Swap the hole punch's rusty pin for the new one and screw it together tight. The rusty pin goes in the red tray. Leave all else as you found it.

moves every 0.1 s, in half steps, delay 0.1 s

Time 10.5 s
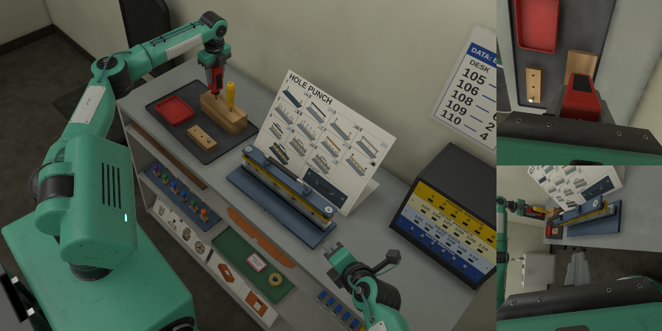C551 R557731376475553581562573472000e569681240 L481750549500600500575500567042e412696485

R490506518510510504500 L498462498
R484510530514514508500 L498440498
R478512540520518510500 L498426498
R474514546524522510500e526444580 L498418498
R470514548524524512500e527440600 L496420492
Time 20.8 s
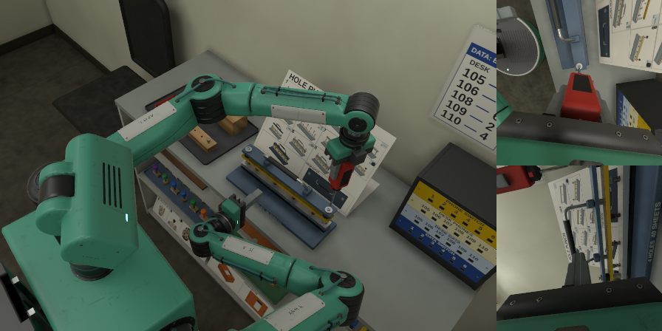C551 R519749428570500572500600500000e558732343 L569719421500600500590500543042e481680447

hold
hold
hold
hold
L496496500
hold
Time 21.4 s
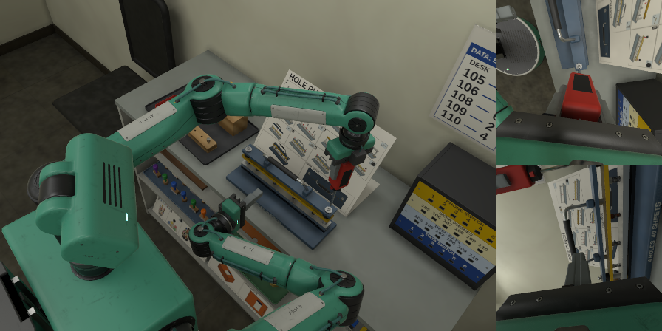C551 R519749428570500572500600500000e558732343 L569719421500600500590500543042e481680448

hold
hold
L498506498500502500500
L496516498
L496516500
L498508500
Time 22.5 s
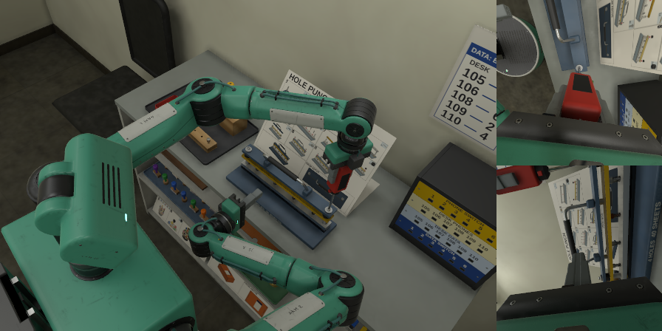C551 R518749428570500572500600500000e558732342 L569723421500600500591500542042e481683448

hold
hold
L498510500
hold
hold
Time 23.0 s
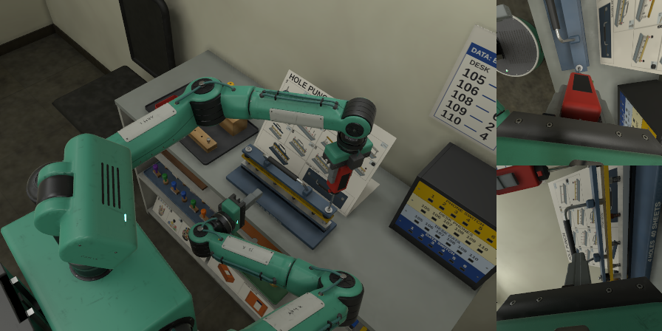C551 R518749428570500572500600500000e558732342 L569723421500600500591500542042e481683449

hold
L498508498
L498508498
hold
hold
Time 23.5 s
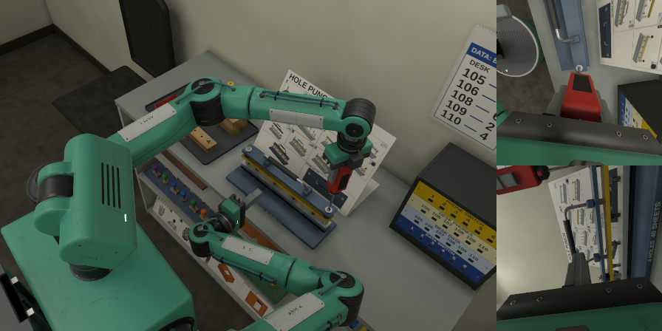C551 R518749428570500572500600500000e558732342 L569724421500600500591500542042e481683449

hold
hold
hold
hold
hold
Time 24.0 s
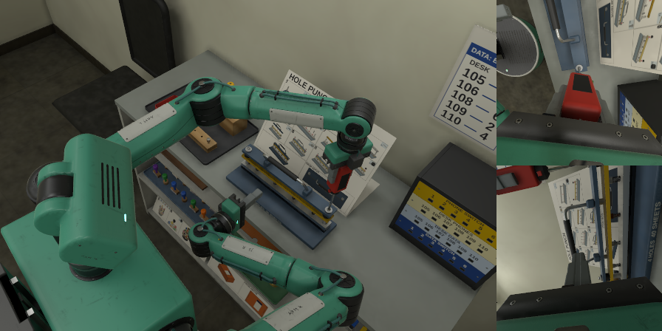C551 R518749428570500572500600500000e558732342 L569723421500600500591500542042e481683448

hold
hold
hold
hold
L498510500
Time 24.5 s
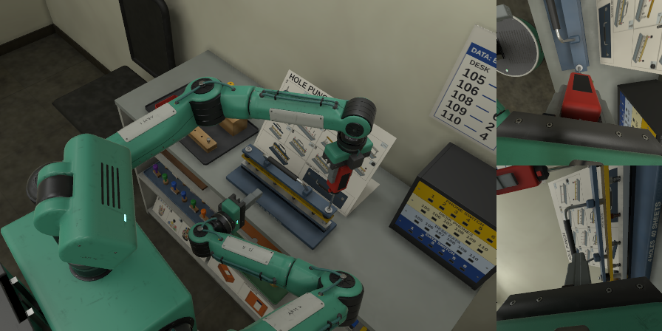C551 R518749428570500572500600500000e558732342 L569723421500600500591500542042e481683448

hold
L500510500
hold
L498510498
hold
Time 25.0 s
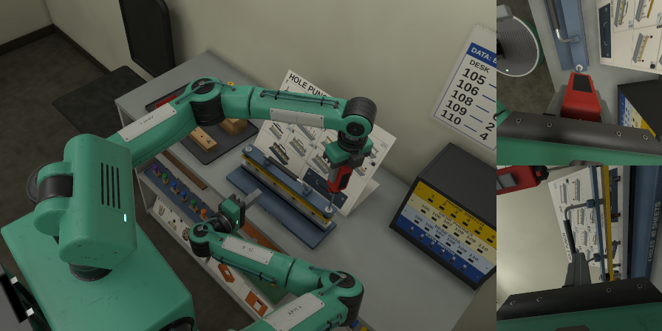C551 R518749428570500572500600500000e558732342 L569723421500600500591500542042e481683448

L498510500
hold
hold
hold
hold
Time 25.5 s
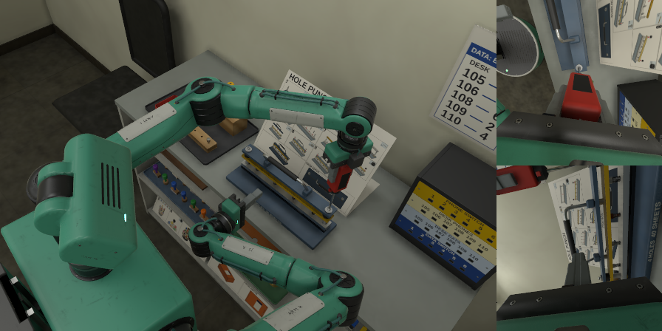C551 R518749428570500572500600500000e558732342 L569723421500600500591500542042e481683448

hold
hold
L498508500
hold
hold
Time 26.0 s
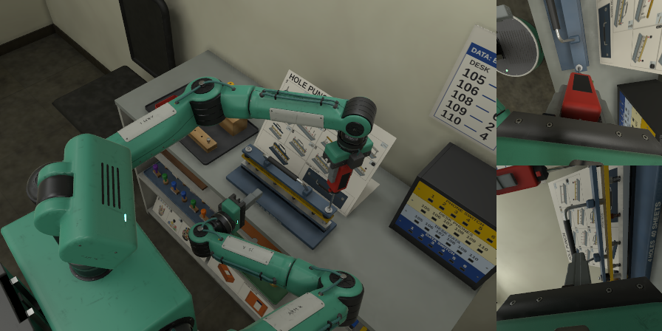C551 R518749428570500572500600500000e558732342 L569723421500600500591500542042e481683448

hold
hold
hold
hold
L498494498
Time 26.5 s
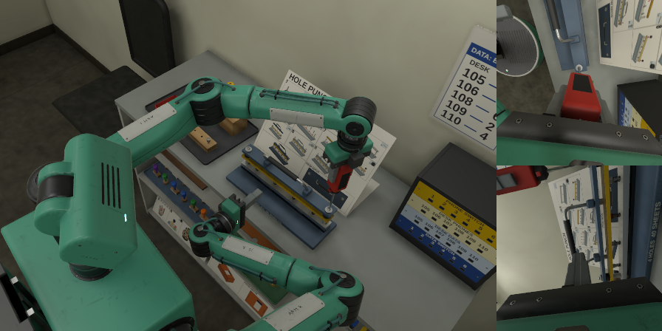C551 R518749428570500572500600500000e558732342 L569723421500600500591500542042e481683448

L498478500
L496456508500498500500
R498498500500500500540 L492444524500496500500
R504506506500500500540 L484462556500496500500
R514516516500500500540 L474484588500496500500
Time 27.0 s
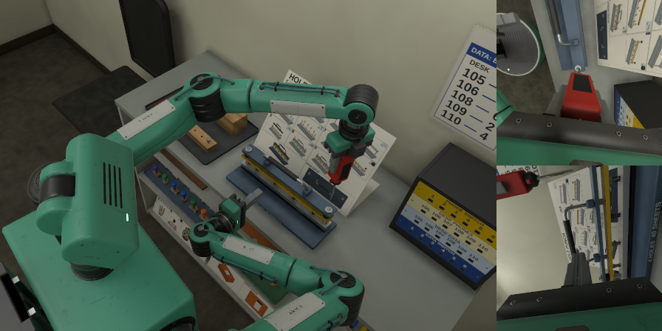C551 R519749428570500572500600500022e558732342 L568714427500600500590500544042e479679450

R522526526500498500527 L455498598500494500500e452502552
R528528528 L440498592e440502560
R526528526 L428496580502496500500e430504562
R526528524 L422494576502494500500
R526528526 L420496576500494500500
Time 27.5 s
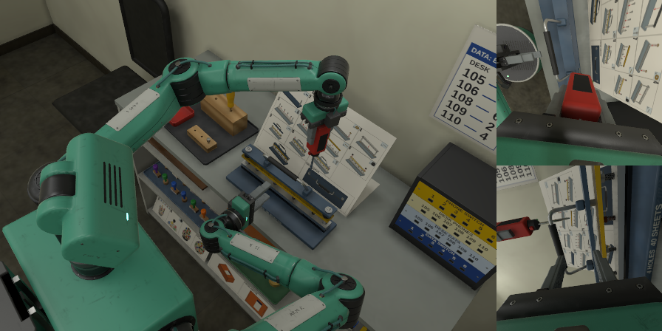C551 R525756435569500572500600500049e559733341 L554715449500600500588500548042e466679462

R528528528e498504500 L420496576500496500500
R528528528500498500500e498500502 L420498576500496500500
R526526526e498502502 L422496576500494502500
R522522520e496504502 L424496572500494502500
R518518516e496504502 L424496572500496500500
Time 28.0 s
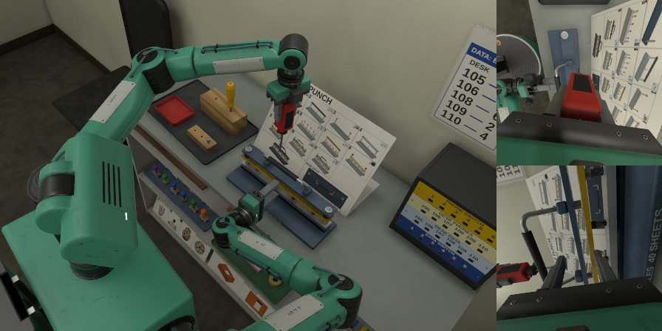C551 R533765444569500573500600500049e557734342 L531715472500600500585500553042e440682478

R510510508 L422496574500496500500
L420498576500496500500
L422498574500494500500e432504518
L424500574e432500514
L424500574502496500500
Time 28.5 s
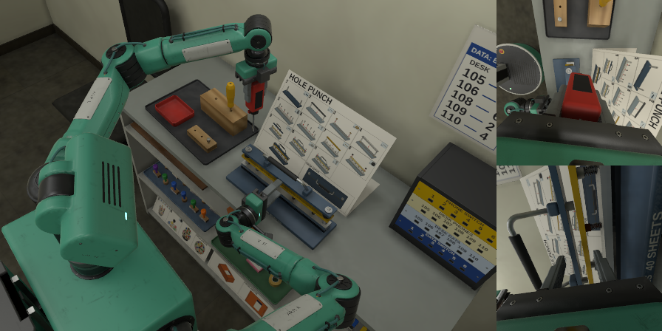C551 R535766445569500573500600500049e557735342 L510715493500600500583500556042e420684484

L422502574502494500500
L424504574500494502500
L424506574500496502500
L424506574500496500500
L424506574502494500500e450504500
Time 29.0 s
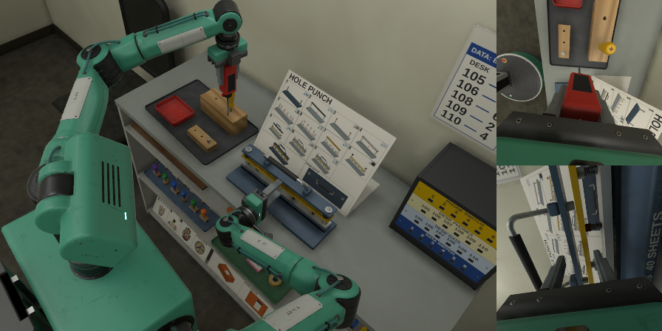C551 R535766445569500573500600500049e557735342 L489718514500600500580500559042e403687485

L424506574502494500500e454500498
L430506574500496500500
L450508584500494500500
L476512592500494500500
L512514588502494500500
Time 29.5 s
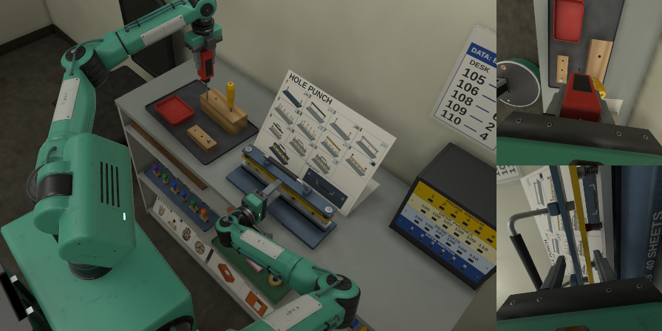C551 R535766445569500573500600500049e557735342 L474721534500600499577500563042e396687485

L540512574
L544508550502496500500
L532502528
L516498512
hold
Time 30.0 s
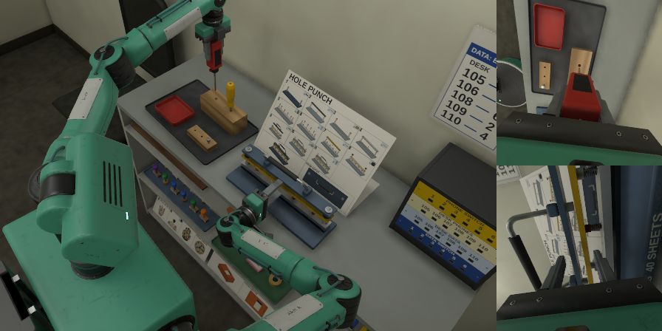C551 R535766445569500573500600500049e557735342 L481724550500600499575500566042e415686485

hold
hold
hold
hold
L500494494
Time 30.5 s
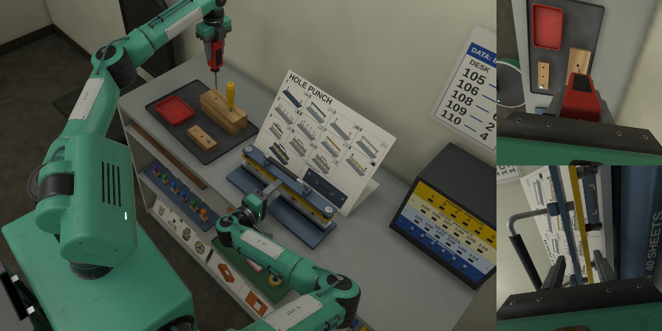C551 R535766445569500573500600500049e557735342 L481724550500600500575500566042e416686485

L502494492
L502494492
hold
L500494494
hold
R500496498 L500496496
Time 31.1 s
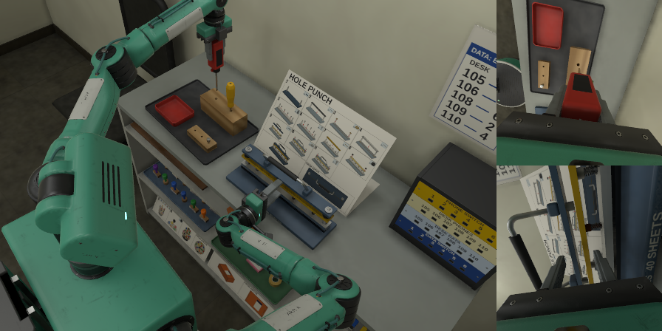C551 R535766445569500573500600500049e557735342 L482724549500600500575500566042e416686485

R508496506 L498510496
R516496514502502502500 L496528494502500502500e498512500
R520498518 L494536494e496512502
R520498518500500500500 L494534496500498500500
R520496518 L496528494
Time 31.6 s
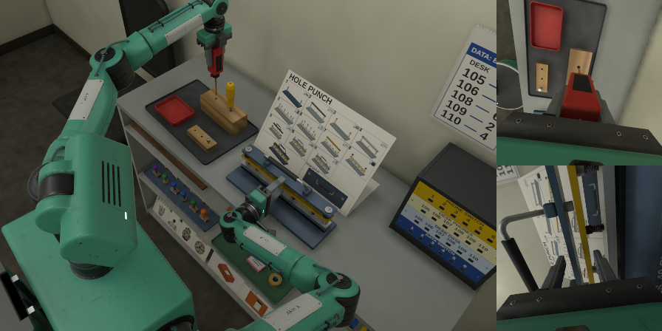C551 R538766449569500572500600500049e557734342 L481731549499600501575500566042e414688485

R520496518 L498524494
R518498516 L500530496
R516498514 L500540496
R510498508e498494508 L500548496
L498546496
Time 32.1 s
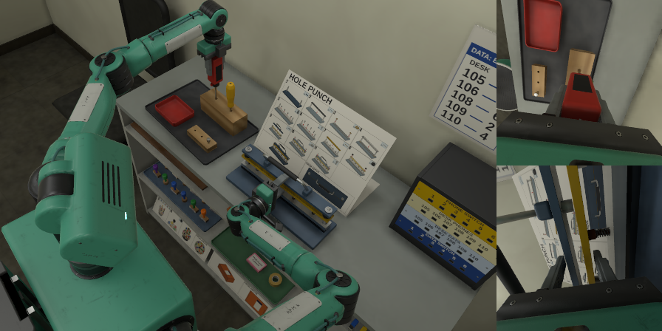C551 R543766454569500572500600500049e557733344 L481743549500600500575500567042e412694485

L498536496
L498520496
L500506496
hold
hold
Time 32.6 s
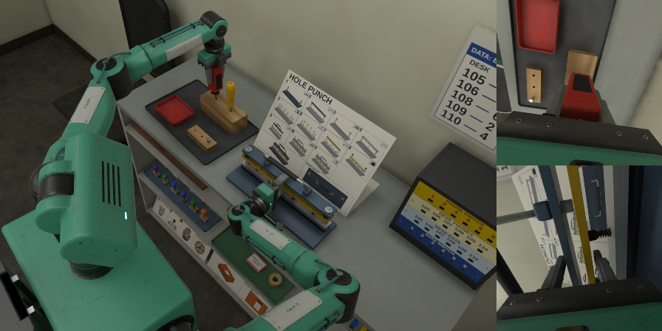C551 R543766454569500572500600500049e557733344 L481749549500600500575500567042e411697485

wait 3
L498494498
L496494498
hold
hold
R500496498502500500460 L498496496502500502522
R500498498502500500460
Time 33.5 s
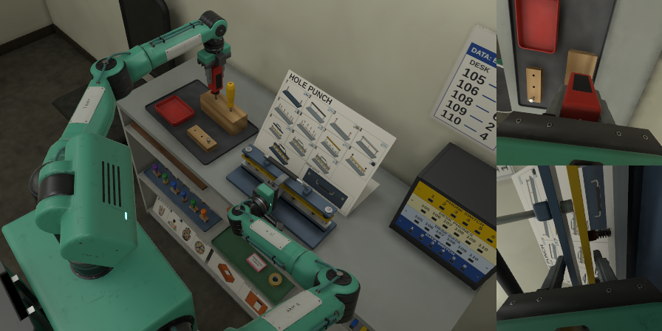C551 R543766454569500572500600500049e557733344 L481749549500600500575500566046e411697485

R500498496500500500460
R498494498500500500467 L500498496500500500500
hold
hold
R500494496
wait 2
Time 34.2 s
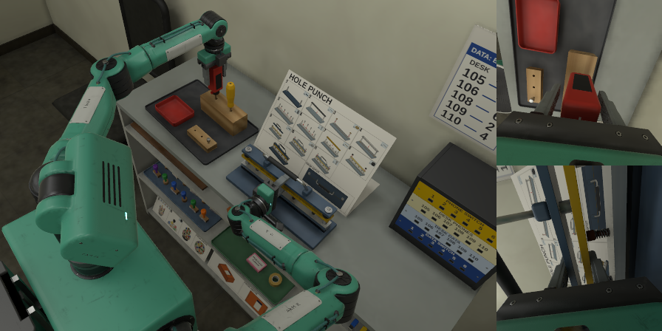C551 R543766454569500572500600500033e557733344 L481749549499600500575500566064e411697485

L498496496
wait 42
R498488498 L498484496
R498482498 L498468496
R500476496e500498502 L500446496e514474498
R500478496e504488502 L500430494
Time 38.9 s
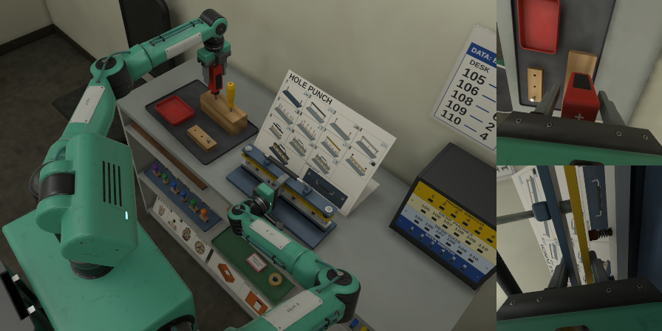C551 R543765454569500572499600500033e557732343 L481745549500600500575500566064e411694485

R500484496 L498426494
L498432496
L500448496
L500464494
L498482494
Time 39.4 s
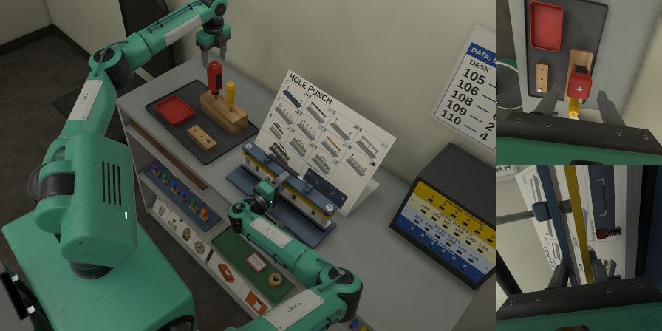C551 R543763454569500572499600500033e558731344 L481730549500600500575500566064e413689485

hold
L498496496
hold
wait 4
R498484498
R498474498 L500496492
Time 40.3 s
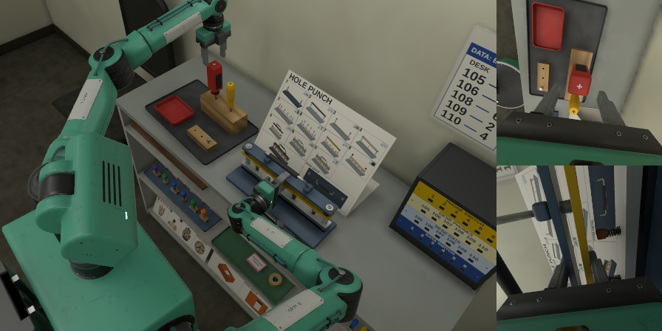C551 R543763454569500572499600500033e558731344 L481728549500600500575500567064e413688485

R500468496 L502498478
R500468496 L504500458
R496464494 L508502430
R490464488 L510504410
R476472472e506490498 L513508394500498500500e462510502
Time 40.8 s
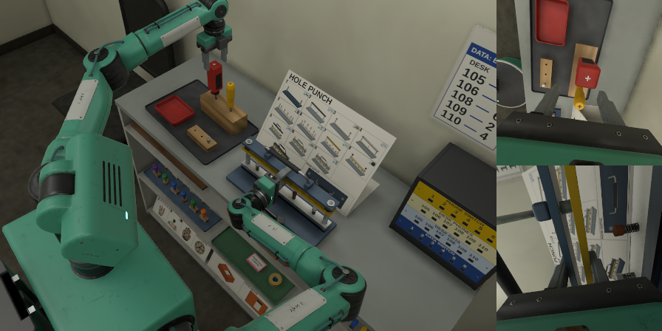C551 R543756454569500572499600500033e559728343 L482729541500600501575500567064e408689485

R464486458e504498496 L517508390e472506500
R456494452e500508496 L523510390e486508502
R456496452e498512496 L529512394498498500468e500510502
R454498452e496512496 L539516394e514510500
R454496452e496512498 L545520398
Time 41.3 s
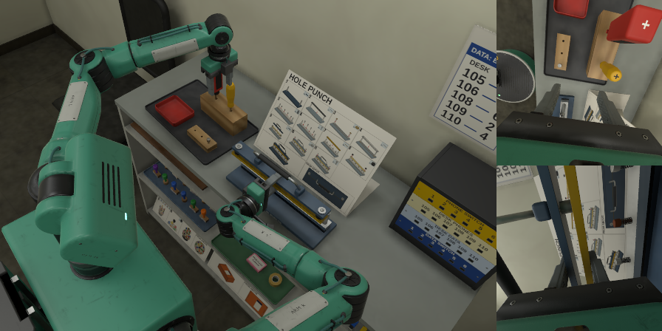C551 R534753444569500572499600500033e560728342 L488732514500600501574500568055e399692485

R454496452e494514500 L551522402500498500500
R454498452e494514500 L556524406
R462496460 L564524412498498500500
R470496470 L568526416
R484496484 L570526418
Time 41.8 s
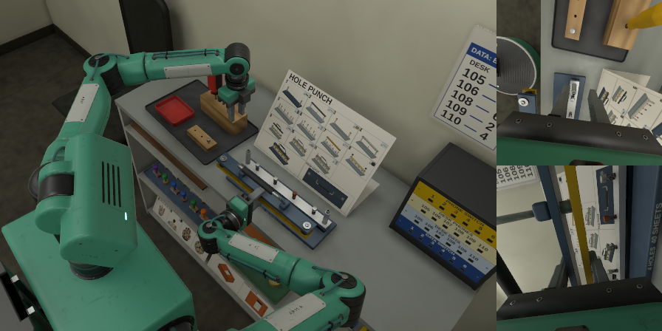C551 R522753432569500572500600500033e559732341 L504740487499600500572500569032e413695485

L570526420500498500500e576510488
L570528420e578510484
L570526422e580512480
L568528422500498498500e582514476
R498496496 L570528420
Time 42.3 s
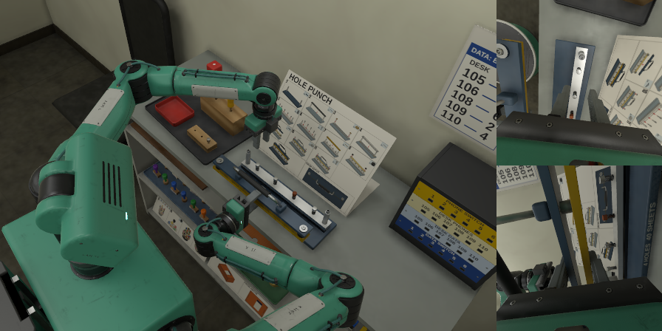C551 R521754431569500572499600500033e558733342 L524748467499600500572501570032e434698481

L570526422
L570528422500498500500
L564534426
L556536436
L538534456e544514472
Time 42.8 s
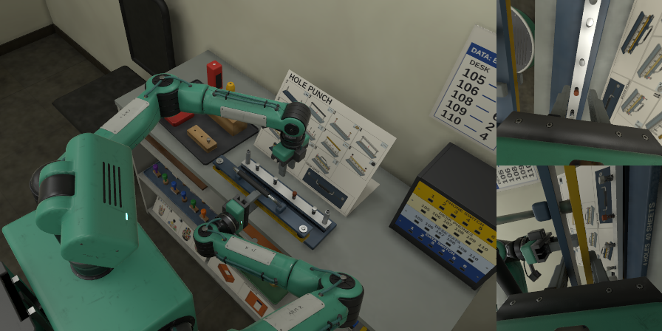C551 R521754430569500572499600500033e558733342 L542757447499600500570501571032e454704472

L522526474
L508512490
hold
L498498498
hold
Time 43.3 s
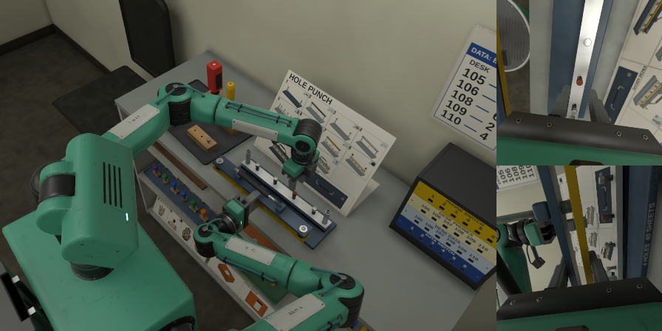C551 R521754430569500572499600500033e558733342 L547762443499600500570500571032e457705470

hold
hold
L498498498
hold
L498498498
L498498498
hold
L498498498
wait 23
L500514496
L502530496
L502540496
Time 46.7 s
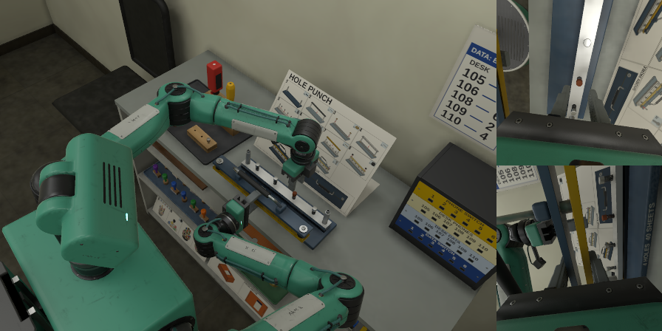C551 R521754430569500572499600500033e558733342 L547763443500600500570500571032e457706470

L500540498500498498500
L500536498
L498528498
L498514496
hold
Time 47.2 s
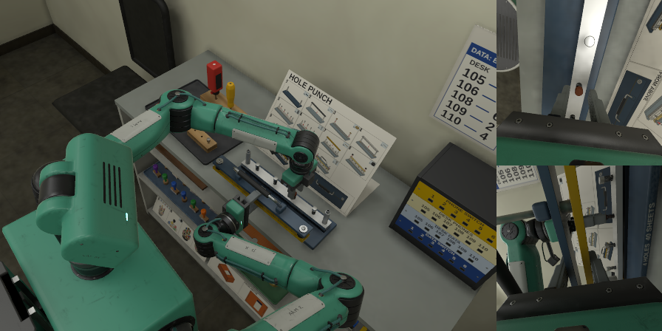C551 R521754431569500572499600500033e558733342 L547774443500600500570500572032e457711468

hold
hold
L498496498500500500477
hold
hold
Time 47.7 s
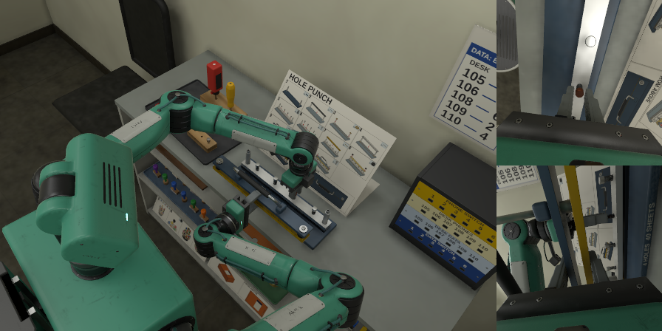C551 R521754430569500572499600500033e558733342 L547774443500600500570500572013e457711469

L500498498
hold
L498498498500500500496
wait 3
L500486496
L500476496
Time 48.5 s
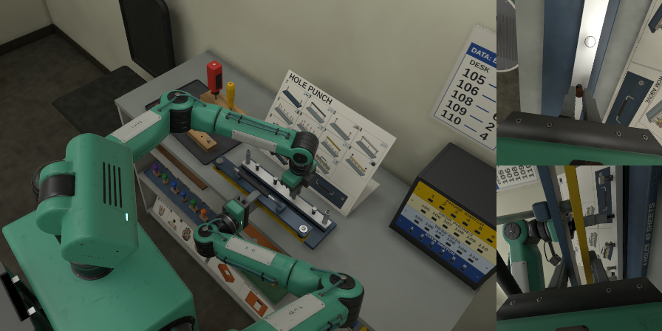C551 R521754431569500572499600500033e558733342 L547773443500600500570500572013e457711469

L498468498
L498468498
L498466498
L498468498e504482500
L498468498e504480500
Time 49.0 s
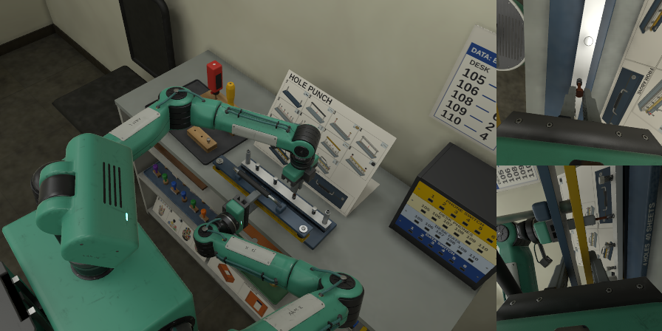C551 R521754430569500572499600500033e558733342 L547765443500600500570500572013e457707469

L498470496
L498480496
hold
hold
hold
hold
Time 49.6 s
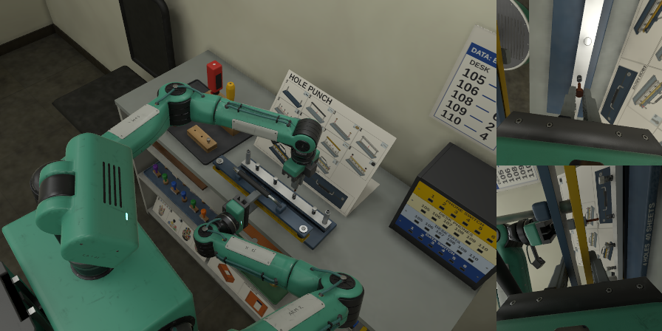C551 R521754430569500572499600500033e558733342 L547762443500600500570500572013e457705469

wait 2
L498478498
L496458500
L480444516
L460446536500502500500
L438464558
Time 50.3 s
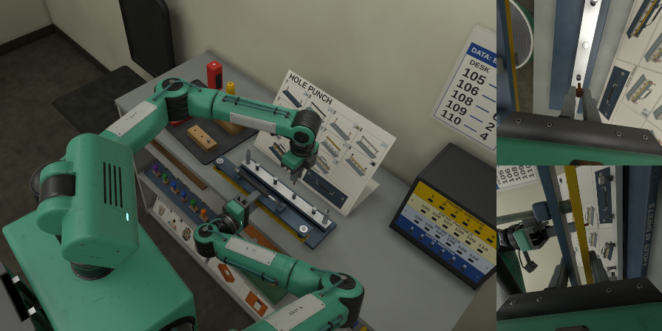C551 R521754430569500572499600500033e558733342 L543752446500600500570500571013e453701473

L424484572e422492540
L420496578e416494538
L420496578502502502500
L420498576
L420498576500502500500
